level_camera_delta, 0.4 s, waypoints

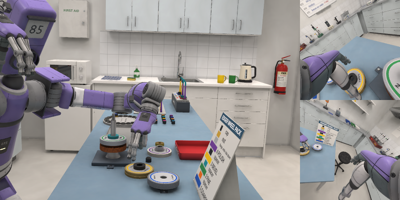R -334 64 779, 0 100 0, 88 0 -48, 96, tips 15 -12 123, 21 106 124, 4 106 125, -13 107 122. L -36 353 1036, -8 100 0, 24 2 97, 96, tips 15 12 123, 23 -101 126, 6 -104 126, -10 -42 58. Base. Camera 427, 1 17 99, 100 -3 0

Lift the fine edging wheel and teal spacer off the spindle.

R500500500500500500500 L437447575502464519500t501499500i501495498m500498499r500502507 B500500500
